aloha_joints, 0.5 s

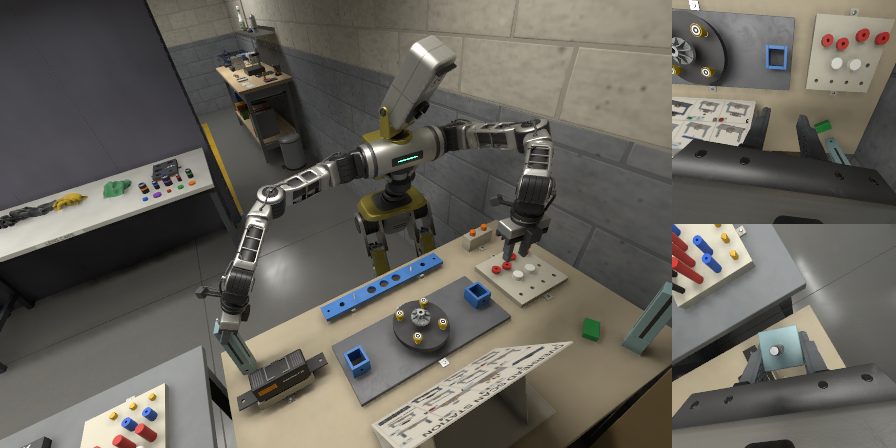R joints 106 67 -121 49 75 -77 -97, 425 -711 967, -7 -49 -87, -99 14 0, 40. L joints 107 16 -104 64 109 -90 45, 544 96 1034, 0 0 -100, 1 100 0, 37. Torso joints 403. Base. Camera 1015 -439 1685, -78 13 -61, 28 95 -16
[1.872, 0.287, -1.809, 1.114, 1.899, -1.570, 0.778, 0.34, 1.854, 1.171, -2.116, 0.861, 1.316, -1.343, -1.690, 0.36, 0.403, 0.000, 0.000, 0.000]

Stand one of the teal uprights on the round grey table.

[1.872, 0.289, -1.809, 1.117, 1.899, -1.569, 0.779, 0.34, 1.997, 1.235, -2.084, 1.093, 1.220, -1.513, -1.614, 0.23, 0.403, 0.000, 0.000, 0.000]
